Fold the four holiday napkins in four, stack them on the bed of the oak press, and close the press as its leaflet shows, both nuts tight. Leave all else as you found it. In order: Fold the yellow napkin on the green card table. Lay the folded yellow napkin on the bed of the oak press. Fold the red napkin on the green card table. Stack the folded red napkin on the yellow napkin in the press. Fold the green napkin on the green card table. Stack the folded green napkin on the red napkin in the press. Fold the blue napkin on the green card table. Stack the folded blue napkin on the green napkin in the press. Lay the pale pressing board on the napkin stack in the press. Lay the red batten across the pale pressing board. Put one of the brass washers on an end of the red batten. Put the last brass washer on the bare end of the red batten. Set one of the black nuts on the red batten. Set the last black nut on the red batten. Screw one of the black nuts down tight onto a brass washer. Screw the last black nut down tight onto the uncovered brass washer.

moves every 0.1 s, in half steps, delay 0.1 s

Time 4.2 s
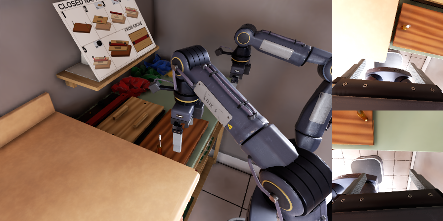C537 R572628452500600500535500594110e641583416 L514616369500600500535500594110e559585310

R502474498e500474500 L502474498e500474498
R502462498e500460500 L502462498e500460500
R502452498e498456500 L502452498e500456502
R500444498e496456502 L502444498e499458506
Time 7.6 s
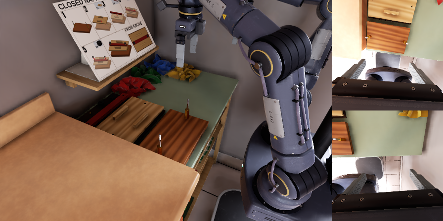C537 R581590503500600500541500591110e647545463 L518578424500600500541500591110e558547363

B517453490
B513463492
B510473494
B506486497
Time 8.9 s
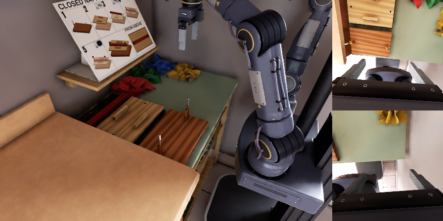C537 R587590530500600500544500590110e651545488 L521578453500600500544500590110e559547390

E540502
E574503
E607505
E632506
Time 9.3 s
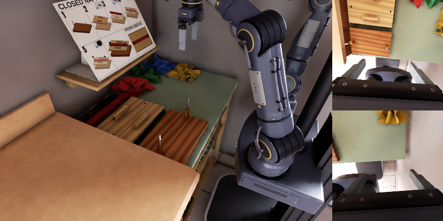C537 R587590530500600500544500590110e651545488 L521578453500600500544500590110e559547390

E644506
E644506
E633506
E606505
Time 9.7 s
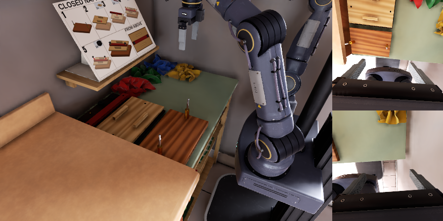C537 R587590530500600500544500590110e651545488 L521578453500600500544500590110e559547390

E571503
hold
hold
hold
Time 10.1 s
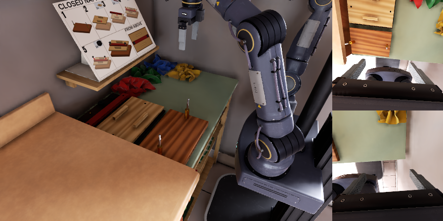C537 R587590530500600500544500590110e651545488 L521578453500600500544500590110e559547390

hold
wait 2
R497504500500500500494 L500504500501500502494
R479530509502500503500 L493530513502500503500
R458560520505500509487 L484558528503500508487
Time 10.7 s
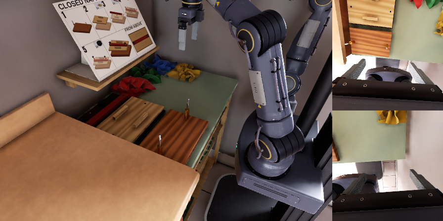C537 R587590530500600500544500590110e651545488 L521579453500600500544500590110e559547390

R446574524506500511500 L479574534506500511500
R444576526506500511483 L480574536506500511482
R444574526506500511500 L481572535506500511500
R444574526505500514494 L480576536506500511494
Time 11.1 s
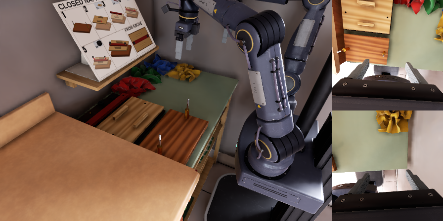C537 R576605535494600503544500590091e646545491 L517593460494600503544500590091e559548391

R446574524507500512500 L479574534507500512500
R446572524507500512494 L480572533506500511493
R444574526506500511500 L481572535506500511500
R444574526506500511493 L480574536506500511494
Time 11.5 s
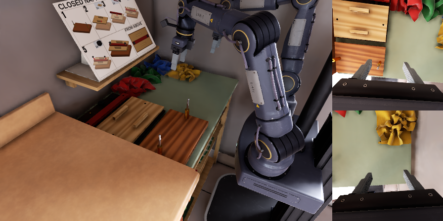C537 R564621541486599507544500590079e638546496 L512609468486599507544500590078e557549394

R444574526506500511500 L480574536506500511500
R447574526507500512494 L480572533506500511494
R447574526507500512500 L480570533506500511500
R450566524506500511500 L482566532506500511500
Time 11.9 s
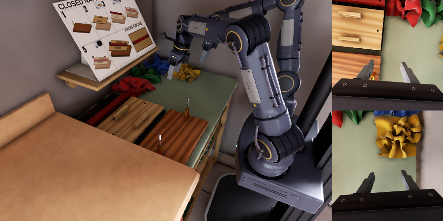C537 R552637547479597511544500590066e627550503 L508625476478597510544500590066e555552401

R467542513503500508500 L490542520505500506500
R488512504
R500496497
L502498496
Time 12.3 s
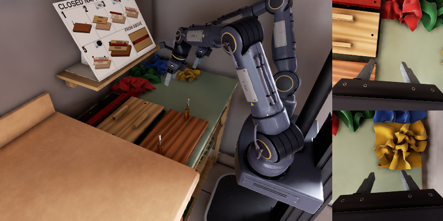C537 R545647550474596513544500590066e620553508 L505634481474596513544500590066e554555406

hold
hold
hold
R502496496 L501496494
hold
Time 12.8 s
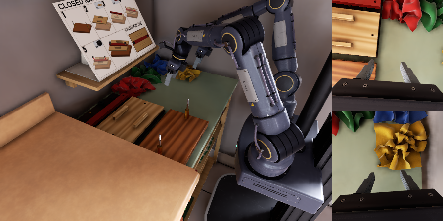C537 R545647550474596513544500590066e620553507 L505634481474596513544500590066e554555405

L500498497
R500498497
hold
R518500497499496496500 L510502510501506502496
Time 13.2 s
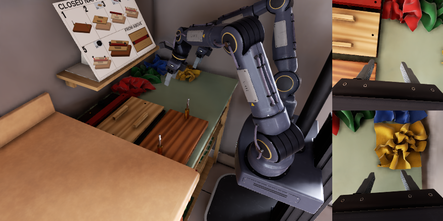C537 R545647550474596513544500590066e621553507 L505634480474596513544500590066e554555405

R549502492497486487500 L527510535501516502500
R574504491495478484497 L542516554503524500492
R581504490494476482500 L544516560503528500500
R584506491494476479500 L544516560504528502488
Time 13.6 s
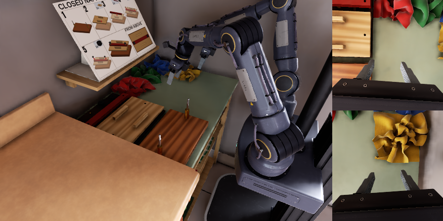C537 R554647549479597509536499593066e624552507 L510636487475595516553499585066e554556408

R584506491494476479500 L544516560504528502500
R582504492494478479495 L544514560504528502496
R582504492494478479500 L545516559503528500500
R565504493497482482500 L541520562503526500500
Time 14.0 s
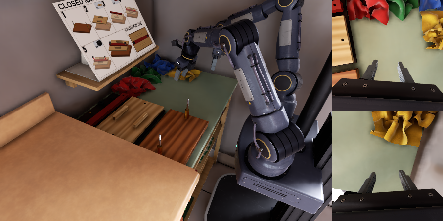C537 R571649548492600502519499598060e630551505 L519640500478595523569498572050e554560415

R531502494 L528526569502522503500
L523530576502520503496
R499498498500500500500 L522532577504520502500
L520532575504520502500
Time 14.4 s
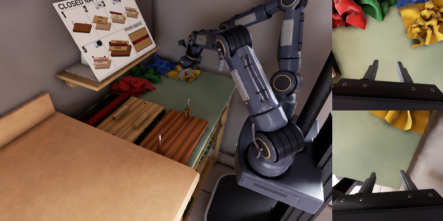C537 R579650547500600500511500599060e632550504 L526646515481594528581499559046e554567426

L522532577504522505500
L523530576504522505496
L523532578504520502500
L520530575504520502500
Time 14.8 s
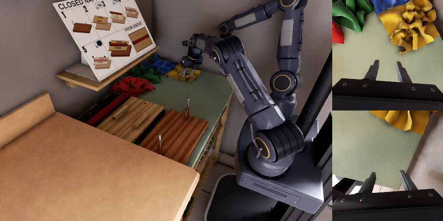C537 R579649547500600500511500599060e632550504 L530653532484593532589500546042e555581438

L521530572504520502500
L517522558502516503500
L510514533
L503500508503502500497
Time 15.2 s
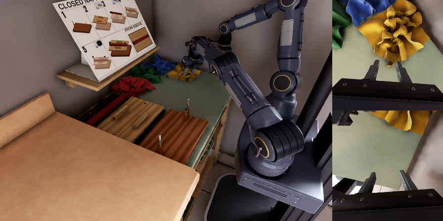C537 R579649547500600500511500599060e632550504 L534659547487593535594500533042e560601450

hold
hold
hold
hold
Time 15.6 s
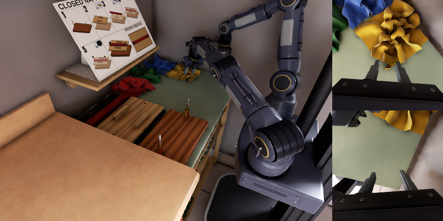C537 R579649547500600500511500599060e632550504 L535660549488592536595500532039e561603451

L500498497
hold
L502512496
L502528493
L501540492
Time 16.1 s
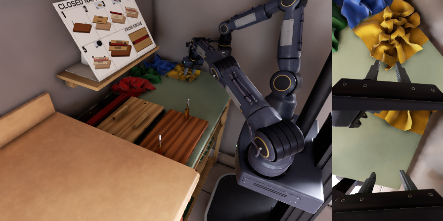C537 R579649547500600500511500599060e632550504 L535662549488592537595500532039e560603451

L502542493
L504534495
L502522496
L501514494
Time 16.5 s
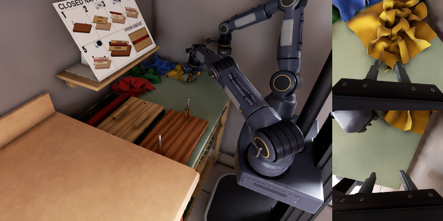C537 R579649547500600500511500599060e632550504 L535670548488592537595500532039e559604450

L499512496
L500506497501500502500
L500506497
hold
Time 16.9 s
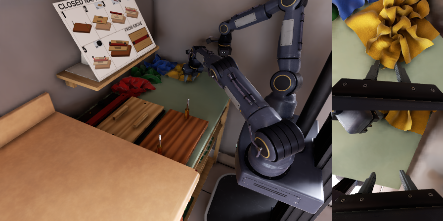C537 R579649547500600500511500599060e632550504 L535671548487592537595500532039e559604450

R502498499
L500506497500500500491
hold
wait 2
L502506499498500501492
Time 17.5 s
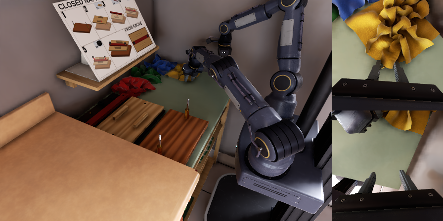C537 R579649547500600500511500599060e632550504 L535671548487592537595500532031e559603450

hold
L500506497500500500500
hold
R500498497
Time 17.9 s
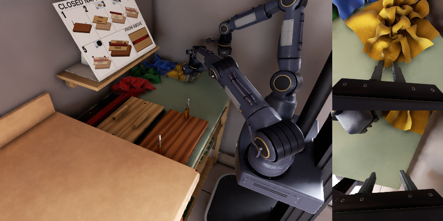C537 R579649547500600500511500599060e632550504 L535671548487592537595500532023e559603450

L500506497500500500492
hold
hold
hold
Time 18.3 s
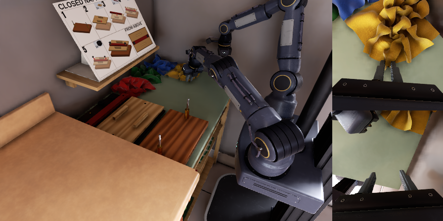C537 R579649547500600500511500599060e632550504 L535671548487592537595500532015e559603450

L500506497498500501493
hold
L500506497500500500495
L500506497500500500495
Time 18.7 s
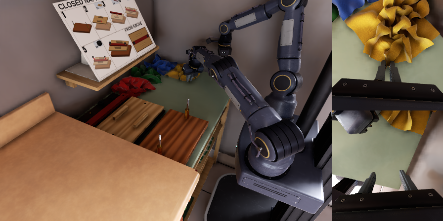C537 R579649547500600500511500599060e632550504 L536671548487592537595500532006e559603450

hold
hold
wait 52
L495494486
L494480476497500500500
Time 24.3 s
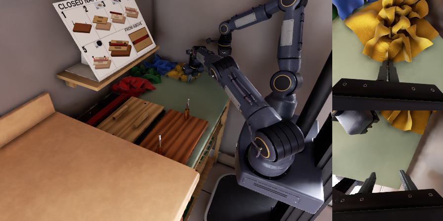C537 R579649547500600500511500599060e632550504 L536671548487592537595500532003e559603450

L495470471
L498468468
L497476457498510501500
L494484444497522500500
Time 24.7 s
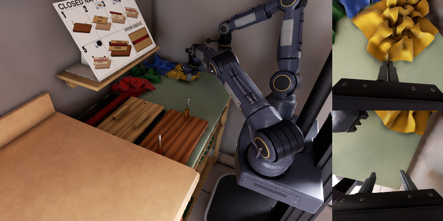C537 R579649547500600500511500599060e632550504 L534666543488592536595500532003e556595446

L493490435499526498500
L494492434499526498500
L495492435498526501500
L493492435498528501500
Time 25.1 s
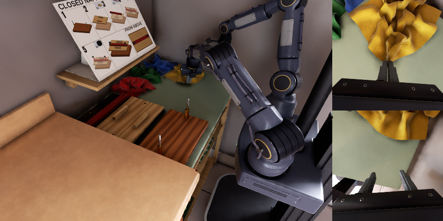C537 R579649547500600500511500599060e632550504 L533664530494593537599500516003e549583436

L493492435497528500500e456478446
L494492434499526498500
L493492435499526498500
L494492434497526500500
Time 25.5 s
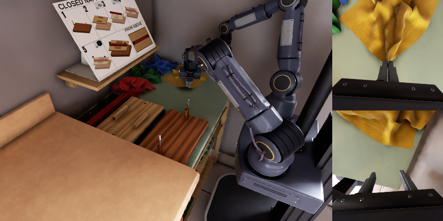C537 R579649547500600500511500599060e632550504 L531663517501593536600501496003e540577424

L494492434497526500500
L494492434497528500500
L491492433497528500500
L493492435499526498500
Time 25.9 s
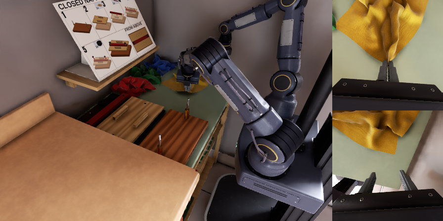C537 R579649547500600500511500599060e632550504 L530661503508594534597501476003e534574413

L493492432499526498500
L494494436497526500500
L497496460498516501500
L501498484500506500500
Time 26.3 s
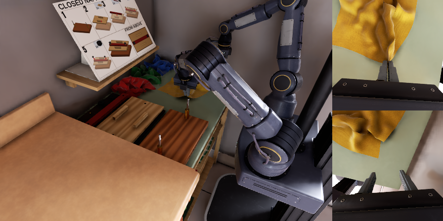C537 R579649547500600500511500599060e632550504 L528660490514594531591500458003e529572401

hold
hold
hold
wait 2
R498502494500514500497
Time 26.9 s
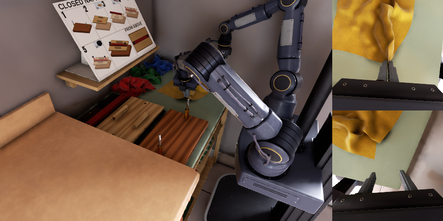C537 R579649547500600500511500599060e632550504 L528660488515594530590500456003e529572400

R494506492500530500500
R491506489500538500500
R491506489500538500500
R491506489500536500500
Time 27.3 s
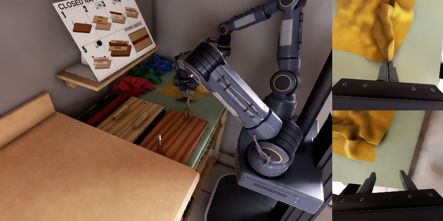C537 R578651546500600500529500596060e631550504 L528660488515594530590500456003e529572400

R491508489500536500496
R491508489500536500500
R493506491500538500500
R493506491500538500500
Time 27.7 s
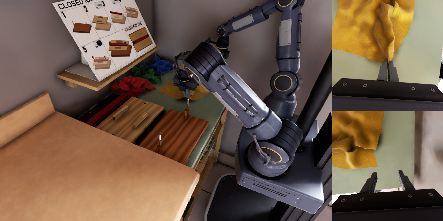C537 R576652544500600500553500585053e629550505 L528660488515594530590500456003e529572400

R491506489500538500496
R491506489500536500500
R491506489500536500500
R494508489500536500500
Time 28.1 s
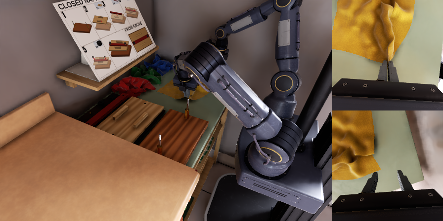C537 R574654542500600500574500567049e626550505 L528660488515594530590500456003e529572400

R493508491501538502497
R491506489501538502500
R491506489500538500500
R491506489500536500500
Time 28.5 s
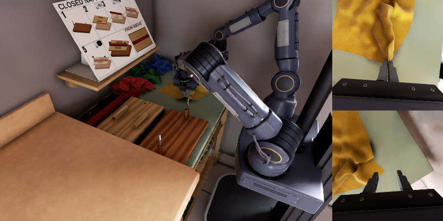C537 R572656540500600500590500544046e624551504 L528660488515594530590500456003e529572400

R493506491500536500496
R491506489500536500500
R493508491500536500500
R491508489500538500500
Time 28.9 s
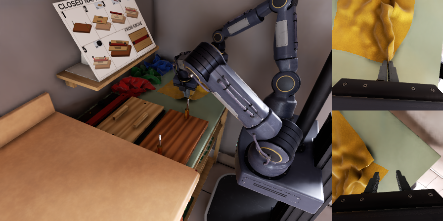C537 R571658539500600500598500519042e622551504 L528660488515594530590500456003e529572400

R493506491500538500497
R491506489500536500500
R491506489500536500500
R493506491500536500500
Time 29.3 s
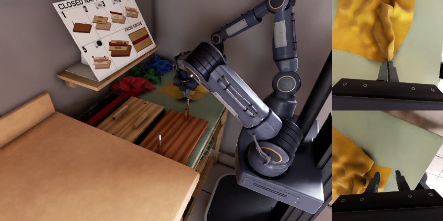C537 R569660537500600500600500491039e619551503 L528660488515594530590500456003e529572400

R493506491501538502496
R494508489500536500500
R491510489500534500500
R495518494500522500500
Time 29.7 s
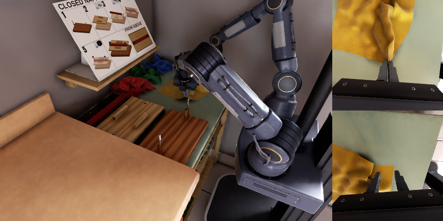C537 R567661535500600500594500465035e616551502 L528660488515594530590500456003e529572400

R499528496
R503536498
R500534497
R500524497
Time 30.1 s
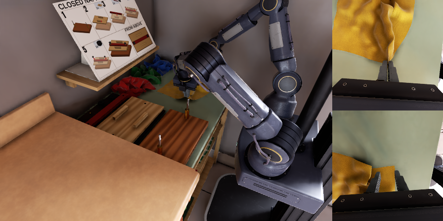C537 R566667534500600499590499456035e612553504 L528660488515594530590500456003e529572400

R502514499
R502510499
R502508499
R500504497
